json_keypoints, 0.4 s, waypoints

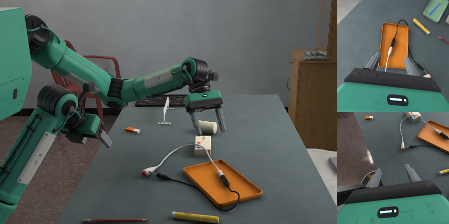R 387 73 1032, 3 65 -76, 100 -6 0, 70. L 650 327 991, 38 -47 -80, -78 -62 0, 70. Camera 940 -841 1482, -32 88 -34, 94 33 -4
{"right": {"points": [382.9, -5.3, 1123.3, 342.2, 75.5, 1032.6, 431.9, 70.4, 1032.2]}, "left": {"points": [605.4, 383.5, 1086.9, 615.1, 298.7, 991.2, 685.7, 354.7, 991.2]}}

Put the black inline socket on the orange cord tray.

{"done": true}
